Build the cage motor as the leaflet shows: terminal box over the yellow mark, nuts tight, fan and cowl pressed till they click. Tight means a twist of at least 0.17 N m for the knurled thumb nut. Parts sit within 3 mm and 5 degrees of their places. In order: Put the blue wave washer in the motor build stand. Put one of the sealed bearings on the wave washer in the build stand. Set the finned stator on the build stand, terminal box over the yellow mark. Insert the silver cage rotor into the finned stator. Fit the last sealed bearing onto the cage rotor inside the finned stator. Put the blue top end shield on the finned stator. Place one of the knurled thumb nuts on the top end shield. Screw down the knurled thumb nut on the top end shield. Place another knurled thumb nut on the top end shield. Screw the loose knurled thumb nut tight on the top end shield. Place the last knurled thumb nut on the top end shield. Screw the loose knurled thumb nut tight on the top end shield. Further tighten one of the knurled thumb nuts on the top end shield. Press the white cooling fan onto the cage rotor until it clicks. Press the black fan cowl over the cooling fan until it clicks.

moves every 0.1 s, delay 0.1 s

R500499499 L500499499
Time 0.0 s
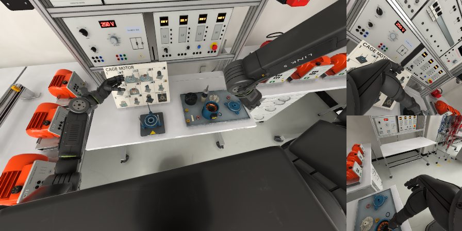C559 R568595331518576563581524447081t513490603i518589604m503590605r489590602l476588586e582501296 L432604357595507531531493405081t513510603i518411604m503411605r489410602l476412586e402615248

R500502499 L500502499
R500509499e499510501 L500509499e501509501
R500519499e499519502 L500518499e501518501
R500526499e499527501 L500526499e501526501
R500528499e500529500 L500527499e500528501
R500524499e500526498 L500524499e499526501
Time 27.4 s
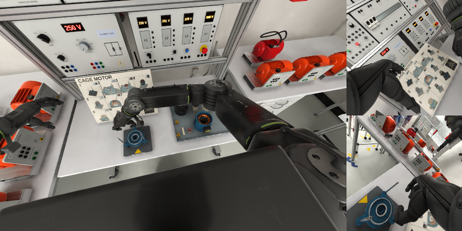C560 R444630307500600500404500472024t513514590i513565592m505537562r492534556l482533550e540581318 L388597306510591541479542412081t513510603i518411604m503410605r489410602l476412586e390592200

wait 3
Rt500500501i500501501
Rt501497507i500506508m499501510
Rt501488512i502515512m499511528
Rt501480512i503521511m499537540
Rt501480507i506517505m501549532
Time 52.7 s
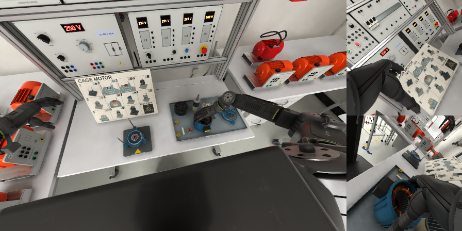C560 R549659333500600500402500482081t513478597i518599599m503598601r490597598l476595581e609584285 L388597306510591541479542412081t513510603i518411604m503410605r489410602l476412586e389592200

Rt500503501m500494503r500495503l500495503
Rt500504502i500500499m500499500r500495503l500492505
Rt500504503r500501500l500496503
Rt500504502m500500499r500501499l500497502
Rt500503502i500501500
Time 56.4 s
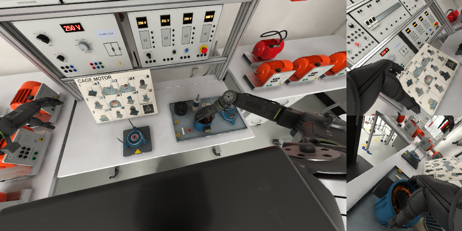C560 R549657333501600500401501483081t513491603i518597599m503598602r489596599l477589585e610583284 L388597306509591541479542412081t513510603i518411604m503410605r489410602l476412586e389592199

hold
hold
hold
hold
R500494499t496536500r502489503l500499500
hold
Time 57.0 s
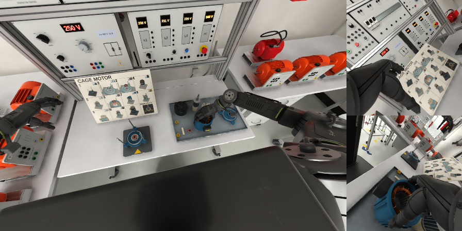C560 R549655333501600500401501483081t513491603i518597599m503598602r489595599l477589585e610582284 L388597306510591541479542412081t513510603i518411604m503410605r489410602l476412586e389592199

R500493498
hold
hold
R499494498
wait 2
R499490499
R499486499t495536500i498481505m501481502r503488503l499501499
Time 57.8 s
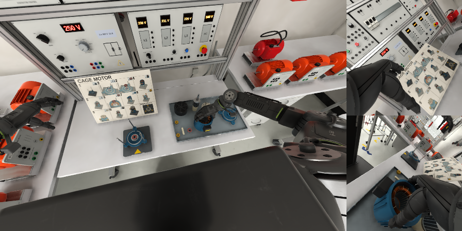C560 R549655333501600500401501483081t513491603i518596599m503597602r489595599l477588586e610582284 L388597306509591541479542412081t513510603i518411604m503410605r489410602l476412586e389592199

R500480499
R499476498
R495472497
R490470496e503489503
R483468494e501491505
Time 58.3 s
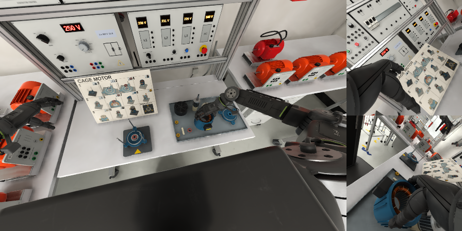C560 R548648332501600500401501483081t513490603i518596599m504597602r489595599l477588586e612579284 L388597306509591541479542412081t513510603i518411604m503410605r489410602l476412586e389592199

R476468493e499493507
R469467491e496497509
R464467490500500501500e494498511
R460467488e491502512
R458468488e488504515
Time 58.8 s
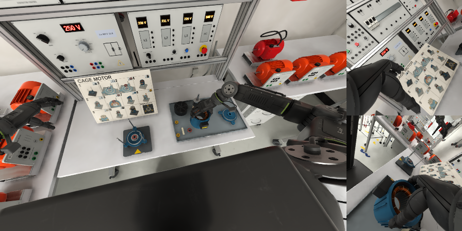C560 R537638330501600500401501483081t513490603i518596599m504597602r489595599l477588586e611577287 L388597306509591541479542411081t513510603i518411604m503410605r489410602l476412586e389592199

R456468487t495535500r502487504e485506517
R456470487e482507519
R455470487e479508520
R455471487e476508522
R454471487r503486504e474508523
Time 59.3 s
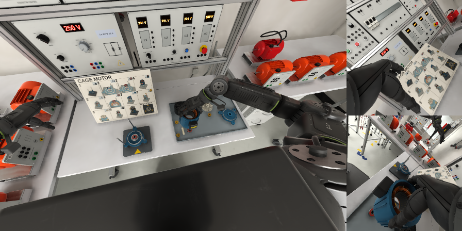C560 R520628325501600500401501483081t513490603i518596599m504597602r489595600l477588586e604581294 L388597306509591541479542412081t513510603i518411604m503410605r489410602l476412586e389592199

R454472487e471508524
R454472487e469508524
R454473486500499501500e466508524
R455473486t495534500r503485504e464505524
R455473487e462503524
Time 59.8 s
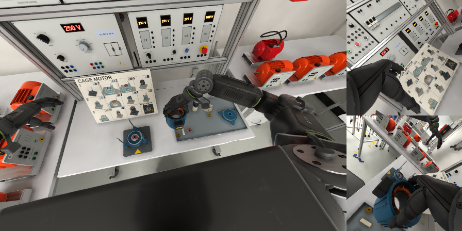C560 R501619321501600500402501482081t512490603i518596599m504597602r489595600l477588586e591585303 L388597306510591541479542411081t513510603i518411604m503410605r489410602l476412586e389592199

R455472487e461498525
R455472487e461490527
R454472487t502542499i499480506m500486502r500492502l500502499e460487526
R455474486e459482525
R455475486e459480523
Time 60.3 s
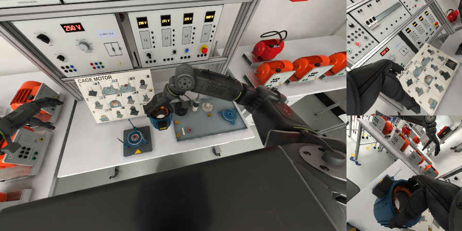C560 R483610316501600500402501482081t514491603i518597599m503598602r489596600l477589585e575582314 L388597306510591541479542411081t513510603i518411604m503410605r489410602l476412586e390592199

R456476487e458481520
R458478487r501493502e458485516
R460480488e459491511
R462482488e460493508
R464485489e462494505
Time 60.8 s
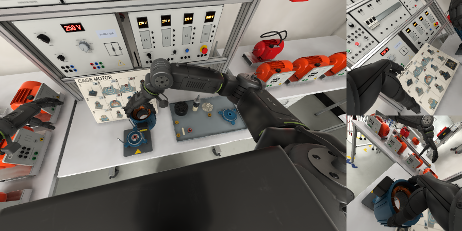C560 R465604312501600500402501482081t516492603i518598599m503598601r488596599l477590584e558577320 L388597306510591541480542411081t513510603i518411604m503410605r489410602l476412586e390592199

R466488490e464495503
R468491490e467495502
R471495491501500502500e472491502
R475499492e477487503
R480503493e480491501
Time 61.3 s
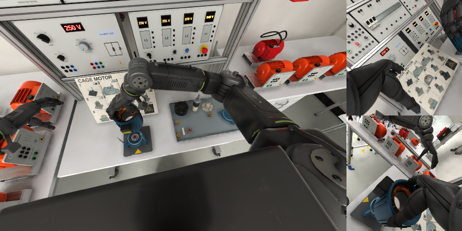C560 R452602308501600500402500482081t516492603i518598599m503598601r488596599l477590584e546574321 L388597306510591541480542412081t513510603i518411604m503410605r489410602l476412586e390592199

R484506495e486496500
R489508496e489502498
R493509497e493503498
R497508497
R499507497
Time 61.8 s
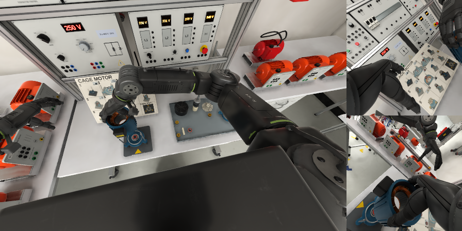C560 R446607307500600500402500482081t516492603i518598599m503598601r488596599l477590584e542575320 L388597306510591541479542412081t513510603i518411604m503410605r489410602l476412586e390592199

R501503498
hold
hold
hold
hold
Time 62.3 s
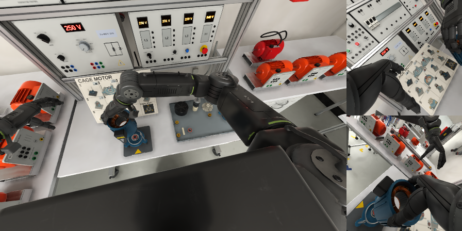C560 R445610307500600500402500482081t516492603i518598599m503598601r488596599l477590584e542576320 L388597306510591541479542412081t513510603i518411604m503410605r489410602l476412586e390592199

hold
hold
R503493498
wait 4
R502497498500499500500
R503501498500498500500
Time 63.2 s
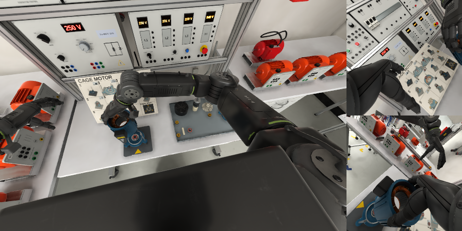C560 R445610306500600500402500482081t516492603i518598599m503598601r488596599l477590584e542576320 L388597306510591541479542412081t513510603i518411604m503410605r489410602l476412586e390592199

R503507498
R504511498501498500500
R503516498
R503520498
R502523498
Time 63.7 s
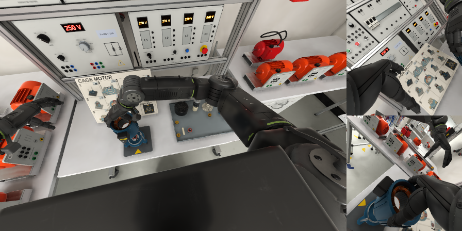C560 R446617306500600501402500479081t516492603i518598599m503598601r488596599l477590584e542579318 L388597306510591541479542412081t513510603i518411604m503410605r489410602l476412586e390592199

R502525499500500500500
R502525498
R502525498
R501523498
R501521498
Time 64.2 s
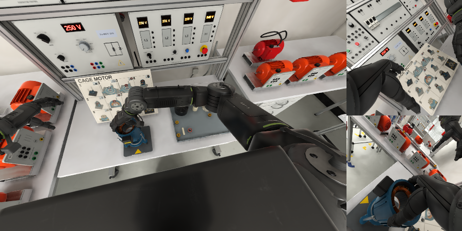C560 R446629306501600500402501479081t516492603i518598599m503598601r488596599l477590584e543585316 L388597306510591541479542412081t513510603i518411604m503410605r489410602l476412586e390592199

R501518499
R501515499
R502513499
R502511498
R502508498
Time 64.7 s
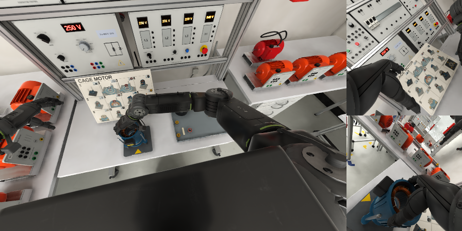C560 R446638306501600500402501479081t516492603i518598599m503598601r488596599l477590584e543589313 L388597306510591541479542412081t513510603i518411604m503410605r489410602l476412586e390592199

R502505499
R501501499
hold
hold
hold
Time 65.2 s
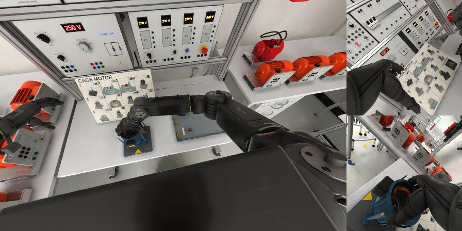C560 R446641306501600501402501479081t516492603i518598599m503598601r488596599l477590584e543591313 L388597306510591541479542412081t513510603i518411604m503410605r489410602l476412586e390592199

hold
R501495499
R501497499
R501499499
R501500499500501501500
R501500499
R501500499
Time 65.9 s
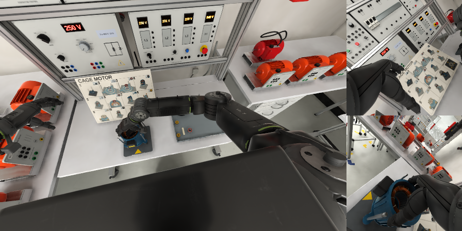C560 R446643306501600500402501480081t516492603i518598599m503598601r488596599l477590584e542592312 L388597306510591541479542412081t513510603i518411604m503410605r489410602l476412586e390592199

R501500498
R501500498
R501500498
R501500499
R502499499
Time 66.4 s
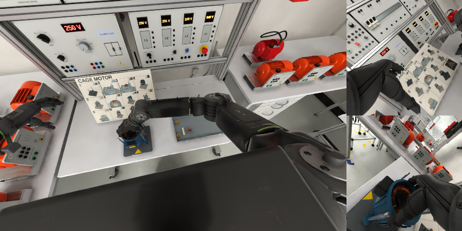C560 R446645306500600500402500480081t516492603i518598599m503598601r488596599l477590584e542592311 L388597306510591541479542412081t513510603i518411604m503410605r489410602l476412586e390592199

hold
hold
R501494499
hold
hold
hold
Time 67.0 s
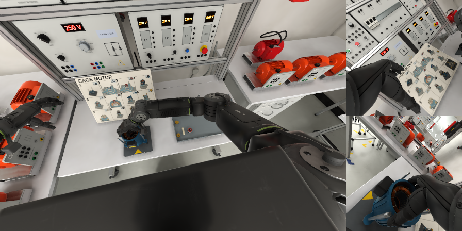C560 R446645306501600500402501480081t516492603i518598599m503598601r488596599l477590584e542593312 L388597306510591541479542412081t513510603i518411604m503410605r489410602l476412586e390592199

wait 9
R501499499500500500500t499523502i500488504m500492502r501496501
Rt500502500i500499500m500499500r500499500
Rt500499500i500501499m500501499r500501499l500501499
Rt500499500i500501499m500501499r500502499l500502499
Rt500499500i500502499m500502498r500502499l500503498
Rt500499500i500503498m500503498r500503498l500503498
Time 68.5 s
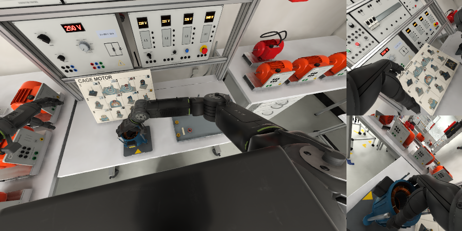C560 R446645306501600500402501480081t516488602i518600597m503600600r488598598l477590584e542592312 L388597306510591541479542412081t513510603i518411604m503410605r489410602l476412586e390592200

R502500499t499494498i500508495m500507495r501507495l500507494
Rt498485491i500509493m501510491r501512491l499510491
Rt497484488m501507493r501508494
Rt500491493m501502498r501503497
Rt498499498i500501499m500498502r501498501
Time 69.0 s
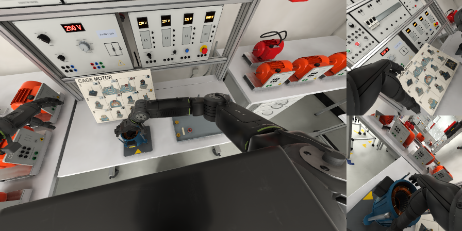C560 R446645306501600500402501480081t514472592i518610590m503610592r489608590l476601575e542593312 L388597306510591541479542412081t513510603i518411604m503410605r489410602l476412586e390592200

Ri500498501m500496503r500497502
Ri500497503m500496503
Rt500501501i500496504
Ri500496504
hold
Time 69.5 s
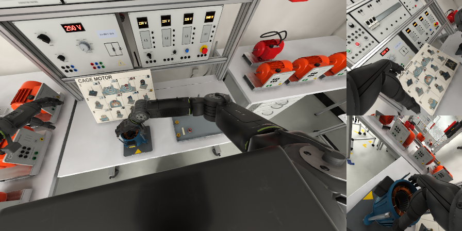C560 R446645306501600500402501480081t513474594i518606594m503605596r489605592l475602574e542593312 L388597306510591541479542412081t513510603i518411604m503410605r489410602l476412586e390592200

Ri500498501
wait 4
R501499500
hold
R501500500
hold
hold
R501499499
hold
R501493499
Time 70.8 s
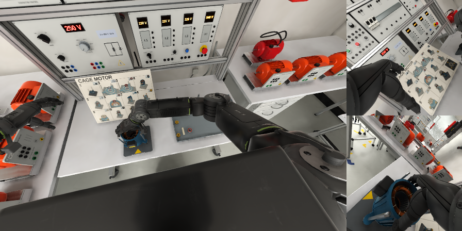C560 R446645307501600500402501480081t513475594i518604595m503605596r489605592l475602574e542593312 L388597306510591541479542412081t513510603i518411604m503410605r489410602l476412586e390592200

R501482499
R501469500
R501459500
R501460500
R501472499
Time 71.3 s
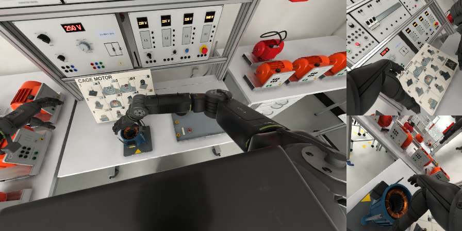C560 R446634307501600500402501480081t513474594i518604595m503605596r489605592l475602574e542588315 L388597306510591541479542412081t513510603i518411604m503410605r489410602l476412586e390592200

hold
hold
hold
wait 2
Rt500501501i500498502r500499501
Rt500505504i501494505m501496503r500487504l500496504
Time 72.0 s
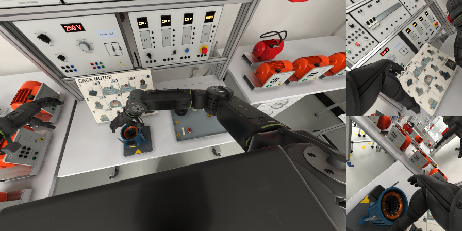C560 R446631307501600500402501480081t513475595i518604595m503605596r489605592l475602574e542587315 L388597306510591541479542412081t513510603i518411604m503410605r489410602l476412586e390592200

Rt502509506i502489507m501491506r500448500l502470515
Rt501512507i502486508m502487508r502434479l505440504
Rt502511506i501490506m501488507r502447462l506437477
Rt501507503m501493504r502476463l505461464
Rt498503502i500498501r501494480l502488472
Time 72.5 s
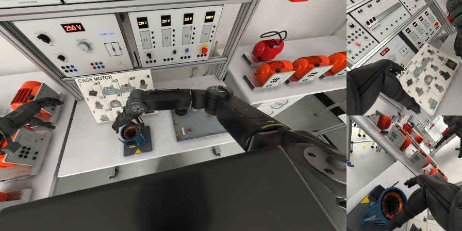C560 R446631307501600500402501480081t515488603i520589604m505591605r491535563l482533563e542587315 L388597306510591541479542412081t513510603i518411604m503410605r489410602l476412586e390592200

Rl501499488
Rl500500496
R503499500500500501500t499504501i500498501m500497500r500500499l500501497
R515499507500505504500t500509502i500492501m500492500
R529498516499511508500t500513502i500488501m500488500
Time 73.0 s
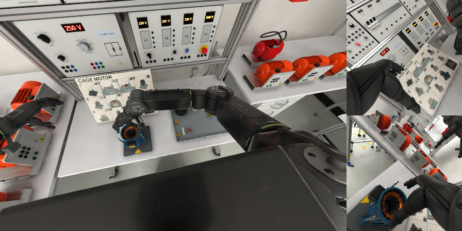C560 R446631307500600500402500481081t512492604i520586605m505587605r491533556l482533550e544587315 L388597306510591541479542412081t513510603i518411604m503410605r489410602l476412586e390592200

R542498525499517511500t500511501i500489500m500488500
R549498529499520513500i500497499m500495500
R552498530500521513500t500504499i500498500m500496500
R553498530500521512500t500502500i500496500m500495500r500500499
R553497531501522512500t500496499i500498500m500498500r500501500
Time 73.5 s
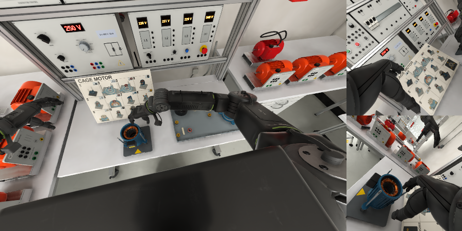C560 R464630318483599502402483507058t513504605i520575605m505575605r491533555l482533550e568591311 L388597306510591541479542412081t513510603i518411604m503410605r489410602l476412586e390592200

R554498532502522511500t500499500m500499500
R555498532502523510500t501515499i500494500m500493499r500500499l501500499
R556498533502523509500t500498499i500501500m500501500r500499500l501500500
R557498533502524507500t500499500i501500500m500501500
R557498534502524505500t500493499i500504500m500505500r500500501e541494473
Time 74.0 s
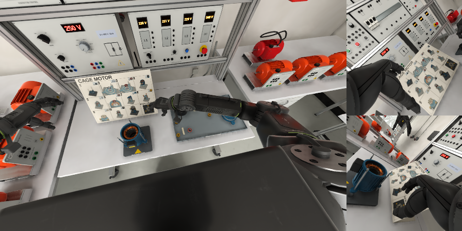C560 R485629332472595511412470536054t513506605i520573605m505573605r492533555l482533550e590592300 L388597306510591541479542412081t513510603i518411604m503410605r489410602l476412586e390592200

R557498535502525502500i500502500m500502500
R557497536500525499500
R556497535498525497500
R556497535496525495500
R554497534495524494500
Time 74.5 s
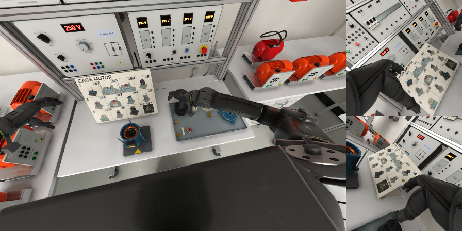C560 R507628346477596519429470564058t513504604i520575605m505575605r492534556l482533550e602588291 L388597306510591541479542412081t513510603i518411604m503410605r489410602l476412586e389592200

R552497534493523493500
R549497533491522492500
R548497532489521492500
R546498531488521492500
R544500529488520492500
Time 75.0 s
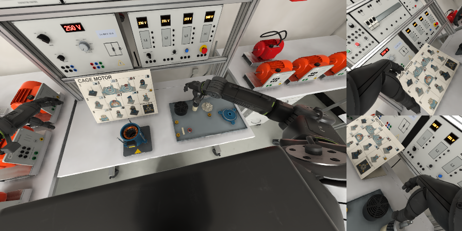C560 R528627360492599511450486585058t513504604i520575605m505575605r492534556l482533550e605583292 L388597306510591541479542412081t513510603i518411604m503410605r489410602l476412586e389592200

R538505525489517494500
R531509520491514495500
R520509513494509497500
hold
hold
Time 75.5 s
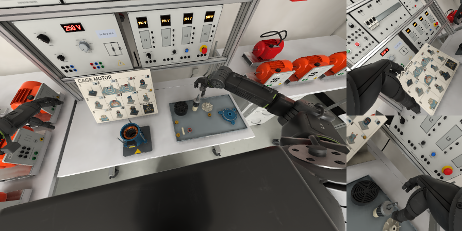C560 R539630367499600500465500594058t513504604i520575605m505575605r492534556l482533550e604582294 L388597306510591541479542412081t513510603i518411604m503410605r489410602l476412586e389592200

hold
hold
R501512499e498501501
R502525499500500499500
R502536499
R502540499
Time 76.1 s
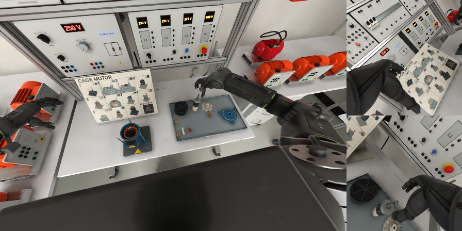C560 R540634367500600500466500594058t513504604i520575605m505575605r492534556l482533550e603584294 L388597306510591541479542412081t513510603i518411604m503410605r489410602l476412586e389592200

R501541499
R501540499
R500534499
R500528499
R500518499
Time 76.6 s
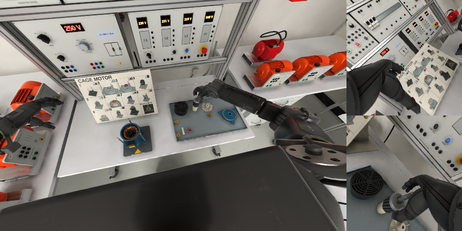C560 R540650367500600500466500594058t513504604i520575605m505575605r492534556l482533550e599590293 L388597306510591541479542412081t513510603i518411604m503410605r489410602l476412586e389592200

hold
hold
hold
hold
Rt500504500i500497500m500497500
Rt500507500i500495500m500495500
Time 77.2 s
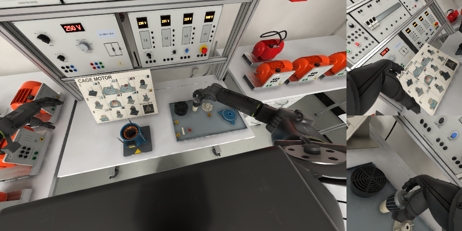C560 R540654367500600500466500594058t513504604i520574605m505574605r492534556l482533550e599591293 L388597306510591541479542412081t513510603i518411604m503410605r489410602l476412586e389592200

Rm500495500
Rt500506500i500495500m500495500
R501499499t500505500i500495500m500495500
Ri500495500m500495500
Rt500499500i500495500m500495500
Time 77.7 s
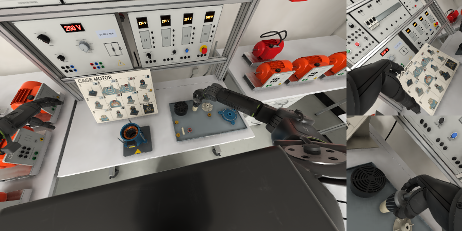C560 R540654367500600500466500594042t513512604i520566605m505566605r492534556l482533550e599591293 L388597306510591541479542412081t513510603i518411604m503410605r489410602l476412586e389592200

Ri500499500m500495500
Rt500506500i500497500m500498500
Rt501521497i499491499m500492498r500500498l500500498
Rt502533491i499484497m499486495
Rt503535489i498482496m499483494r500500497
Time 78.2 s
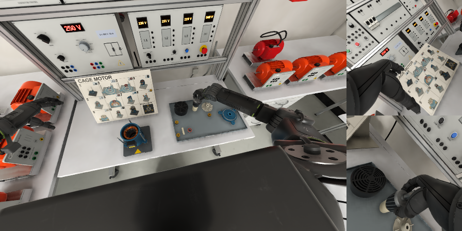C560 R540654367500600500466500594038t513514604i520565606m505564605r492534554l482533549e599591293 L388597306510591541479542412081t513510603i518411604m503410605r489410602l476412586e389592200

Rt503535488i498480495m499481493l501500498
Rr500500498
Ri498480495r500500498l501500498
Rr500500498l500500498
hold
Rr500500498l500500498
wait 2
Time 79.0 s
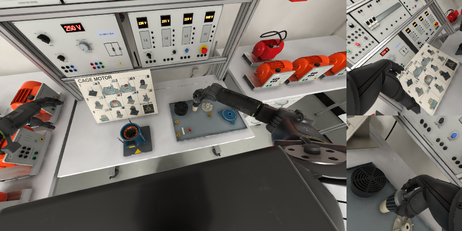C560 R540654367500600500466500594037t513514605i520564605m504563605r492533550l482533544e599591293 L388597306510591541479542412081t513510603i518411604m503410605r489410602l476412586e389592200

R501491499r500501498l500501499
R500481499
R500465500
R499452499501499500500
R493440494501497500500
R484435489500493500500
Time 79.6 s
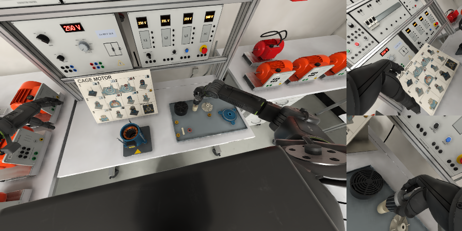C560 R540644367500600500465500594037t513514605i520564605m504563605r492534548l482534544e602586293 L388597306510591541479542412081t513510603i518411604m503410605r489410602l476412586e389592199

R470440481500488500500e503481510
R459449474500483500500e497487513
R450459468500478500500e490493515
R445467464500476500500e485499516
R442473462500475500500e479502518
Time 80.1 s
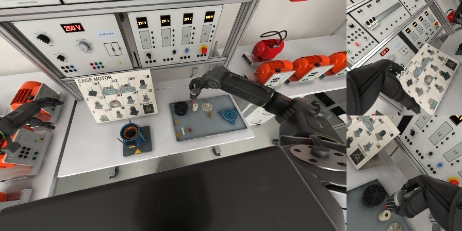C560 R526624359501600501448500585037t513514605i520564605m504563605r492534548l482534544e601582297 L388597306510591541479542412081t513510603i518411604m503410605r489410602l476412586e389592199

R441477462500475500500e475504520
R440480462500474500500e471506521
R440482462500474501500e467506522
R441484462499474501500e464506522
R441484462499475501500e461505522
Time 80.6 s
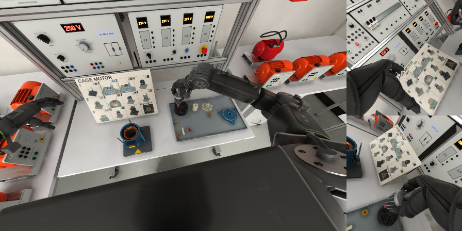C560 R503616344501600501422500562037t513514605i520564605m504563605r492534548l482534544e589584305 L388597306510591541479542412081t513510603i518411604m503410605r489410602l476412586e389592199

R442485462500475500500e457504521
R442485462500475500500e456496523
R442485462500475500500e454489524
R442486462500475501500e452487523
R443486462500475501500
